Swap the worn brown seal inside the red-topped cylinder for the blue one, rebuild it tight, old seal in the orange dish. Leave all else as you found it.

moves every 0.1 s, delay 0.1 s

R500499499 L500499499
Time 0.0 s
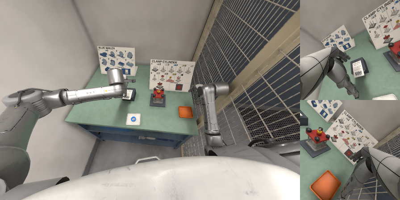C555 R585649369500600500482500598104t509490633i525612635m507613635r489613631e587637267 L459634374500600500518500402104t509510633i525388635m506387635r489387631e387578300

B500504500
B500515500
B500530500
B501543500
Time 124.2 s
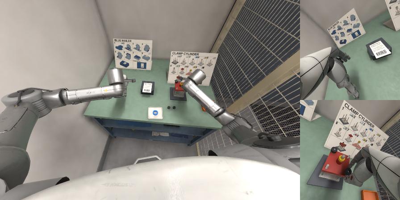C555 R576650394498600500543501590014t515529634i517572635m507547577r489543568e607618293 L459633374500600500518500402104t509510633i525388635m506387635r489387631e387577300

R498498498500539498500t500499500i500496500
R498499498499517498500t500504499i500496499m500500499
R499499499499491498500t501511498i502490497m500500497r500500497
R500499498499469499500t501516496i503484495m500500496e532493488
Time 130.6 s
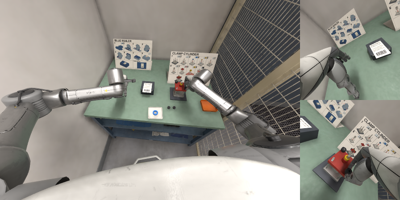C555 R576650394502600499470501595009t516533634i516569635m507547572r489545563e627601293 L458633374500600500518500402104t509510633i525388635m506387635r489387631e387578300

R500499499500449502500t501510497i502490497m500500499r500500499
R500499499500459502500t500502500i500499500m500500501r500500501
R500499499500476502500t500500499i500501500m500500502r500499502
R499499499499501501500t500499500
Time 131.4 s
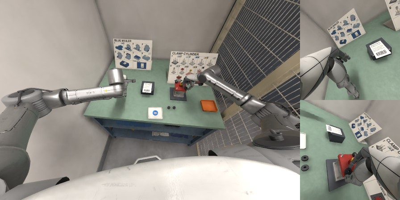C555 R576650393500600499438501579013t515530634i516571635m507547572r489544563e630595295 L458633374500600500518500402104t509510633i525388635m506387635r489387631e387578300

R498498500501557499500
R498500500501557498500t500499500m500500504r500499503
R499499500501558498500t501502500i500497500m499500509r500499508
R499499500501558498500t501504500i500495500
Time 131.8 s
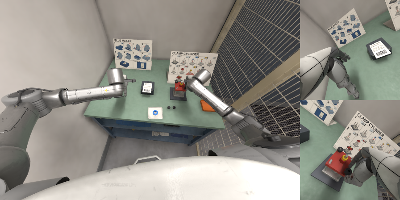C555 R576650394499600499517501599016t515529634i517574635m507547573r489544564e615614292 L458633374500600500518500402104t509510633i525388635m506387635r489387631e387578300

R499499499500553498500i500495500
R498498499499542498500t500499500i500499500m500500501
R498498499499524498500t500505499i500495499m500500499r500500499
R499499498500500498500t501511497i502489496m500500496r500500497
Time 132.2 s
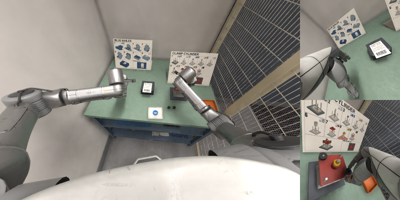C555 R576650394498600500579501561013t515530634i517570636m507547580r489544571e593622299 L459633374500600500518500402104t509510633i525388635m506387635r489387631e388578300

R499499498500476499500t501516495i502483494r500500497
R500499498499457500500t501515496m500500497r500500497e543490482
R500499498500447500500t501514496m500500497r500500497
R500498498500443500500t501514496m500500497r500500497
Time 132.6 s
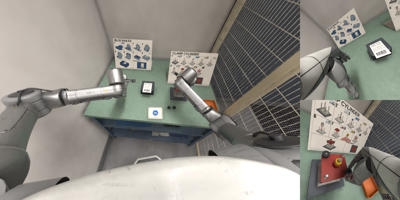C555 R576650394500600499561500580009t516533633i516569635m507547577r489544568e601621296 L459633373500600500518500402104t509510633i525388635m506387635r489387631e387578300

R500498498500443501500t501514496m500500497r500500497e554466489
R500499498500443502500t501514496m500500497r500501497
R501498498500443502500t501514496m500500497r500501497
R501498499500443502500t501514496m500500497r500501497
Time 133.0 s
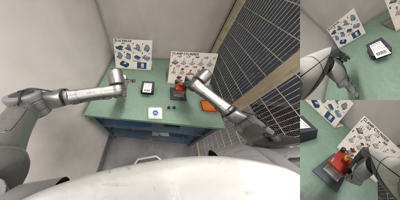C555 R576650394501600499482501598009t516533633i516569635m507548573r489544564e623607292 L459633374500600500518500402104t509510633i525388635m506387635r489387631e387578300

R501498499500447502500t501514496m500500497r500501498e515458525
R501498500500458502500t501515496m500501497
R500498500500472502500t500515496r500502499
R500497500500486501500t500515496
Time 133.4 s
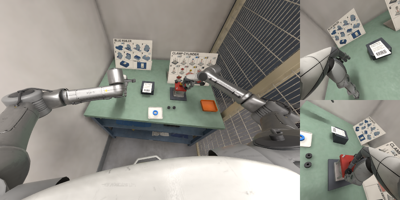C555 R576650394501600500420501560009t516533633i516569635m507548568r489545561e631590300 L458633374500600500518500402104t509510633i525388635m506387635r489387631e387578300

Rt500515496
Rt500515496
Rt500515496
Rt500515496e494507502
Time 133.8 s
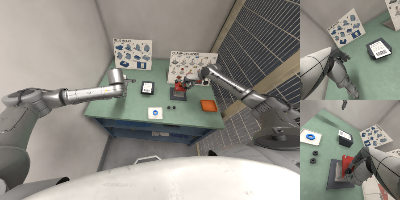C555 R576649394500600500413500550010t516533634i516569635m507548568r489547560e630589302 L459633374500600500518500402104t509510633i525388635m506387635r489387631e387578300

Rt500515496e487521499
R499499500t500515496e479533496
Rt500515495e473537497
Rt500515495e469537498
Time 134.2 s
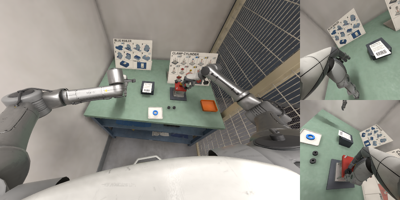C555 R576649394500600500413500550010t516532634i516568635m507548568r489547560e626596300 L458633374500600500518500402104t509510633i525388635m506387635r489387631e387578300

R499499500t500516495e465535500
Rt500516495i502485496e461532502
Rt500516495e459528504
Rt500516496e464521506
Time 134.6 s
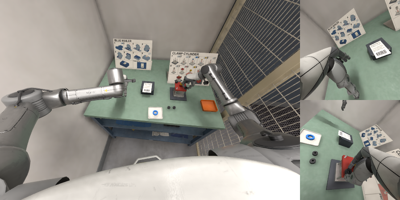C555 R576649394499600500413500550010t516532634i516568635m507548568r489547560e613611298 L458633374500600500518500402104t509510633i525388635m506387635r489387631e387578300

Rt500515495
R500499500t500515495
Rt500516495
Rt500516495
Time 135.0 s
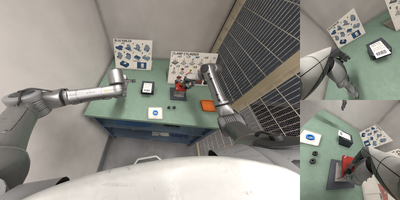C555 R576650394500600500413500550010t516532633i516568635m507548567r489547560e605617299 L459633374500600500518500402104t509510633i525388635m506387635r489387631e388578300

Rt500515496
R500494500t500515496i503485495
R500487500t500515496
R499484497t500515495
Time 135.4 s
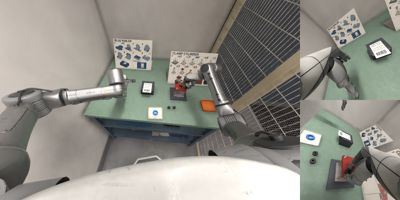C555 R576648394500600500413500550010t516532634i517568635m507548567r489547560e605616299 L459633374500600500518500402104t509510633i525388635m506387635r489387631e387578300

R497487493500502500500t499510497i501491497
R494491484500505500500t499506499i500495499e496510489
R490495475500509500500t499506499
R488501470500514500500t499508498i501492498
